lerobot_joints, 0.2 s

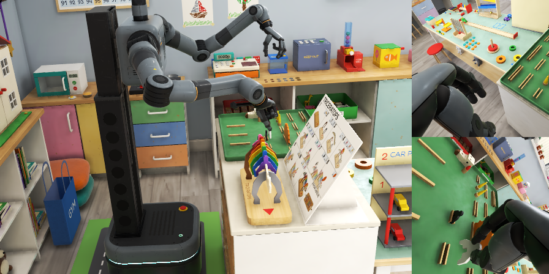R joints 19 74 -32 115 85 -42 -46, 554 -261 102, 31 -5 -95, 31 95 6, 0, tips 16 33 123, 24 55 125, 6 44 66, -13 42 58. L joints 39 37 0 91 60 -97 7, 633 275 255, -22 -24 -95, -92 36 12, 42, tips 17 -17 124, 26 -76 125, 6 -76 124, -13 -40 66. Torso joints 635. Base. Camera 344 -1961 814, -2 92 -40, 100 0 -6
{"right_j1.pos": 18.7, "right_j2.pos": 74.1, "right_j3.pos": -31.9, "right_j4.pos": 114.6, "right_j5.pos": 84.8, "right_j6.pos": -42.0, "right_j7.pos": -46.2, "right_grip.pos": 0, "right_thumb_x.pos": 15.7, "right_thumb_y.pos": 32.7, "right_thumb_z.pos": 123.1, "right_index_x.pos": 24.2, "right_index_y.pos": 54.8, "right_index_z.pos": 124.6, "right_middle_x.pos": 5.6, "right_middle_y.pos": 44.0, "right_middle_z.pos": 65.8, "right_ring_x.pos": -13.4, "right_ring_y.pos": 41.6, "right_ring_z.pos": 57.7, "left_j1.pos": 39.0, "left_j2.pos": 36.8, "left_j3.pos": -0.1, "left_j4.pos": 90.9, "left_j5.pos": 59.7, "left_j6.pos": -97.3, "left_j7.pos": 6.9, "left_grip.pos": 44, "left_thumb_x.pos": 17.0, "left_thumb_y.pos": -17.4, "left_thumb_z.pos": 123.7, "left_index_x.pos": 26.2, "left_index_y.pos": -76.2, "left_index_z.pos": 125.0, "left_middle_x.pos": 5.6, "left_middle_y.pos": -76.3, "left_middle_z.pos": 124.5, "left_ring_x.pos": -13.1, "left_ring_y.pos": -40.4, "left_ring_z.pos": 66.2, "t1.pos": 634.5, "forward.pos": 0.0, "left.pos": 0.0, "turn_left.pos": 0.0}

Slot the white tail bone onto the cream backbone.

{"right_j1.pos": 17.2, "right_j2.pos": 75.4, "right_j3.pos": -31.1, "right_j4.pos": 115.8, "right_j5.pos": 82.8, "right_j6.pos": -40.2, "right_j7.pos": -42.7, "right_grip.pos": 0, "right_thumb_x.pos": 19.5, "right_thumb_y.pos": 42.7, "right_thumb_z.pos": 120.1, "right_index_x.pos": 23.2, "right_index_y.pos": 44.9, "right_index_z.pos": 120.5, "right_middle_x.pos": 5.6, "right_middle_y.pos": 44.1, "right_middle_z.pos": 63.7, "right_ring_x.pos": -13.4, "right_ring_y.pos": 42.3, "right_ring_z.pos": 56.4, "left_j1.pos": 39.0, "left_j2.pos": 36.8, "left_j3.pos": -0.1, "left_j4.pos": 91.0, "left_j5.pos": 59.7, "left_j6.pos": -97.4, "left_j7.pos": 7.0, "left_grip.pos": 44, "left_thumb_x.pos": 16.9, "left_thumb_y.pos": -17.0, "left_thumb_z.pos": 123.7, "left_index_x.pos": 26.7, "left_index_y.pos": -76.2, "left_index_z.pos": 125.0, "left_middle_x.pos": 5.6, "left_middle_y.pos": -76.8, "left_middle_z.pos": 124.4, "left_ring_x.pos": -13.2, "left_ring_y.pos": -40.4, "left_ring_z.pos": 66.3, "t1.pos": 634.6, "forward.pos": 0.0, "left.pos": 0.0, "turn_left.pos": 0.0}
